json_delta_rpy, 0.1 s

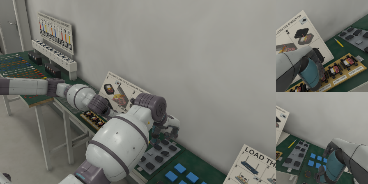R 787 -515 278, -1 1 -100, 100 0 -1, 22, tips 24 29 133, 25 87 135, 8 55 93. L 780 -133 55, 1 0 -100, -98 -21 0, 0, tips 30 -54 100, 26 -60 154, 8 -54 93. Base. Camera 302 -979 868, 51 71 -49, 83 -55 8

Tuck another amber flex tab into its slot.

{"right": {"grip": 0.19}, "left": {"position": {"x": -1.1, "y": 7.4, "z": -5.0}}}
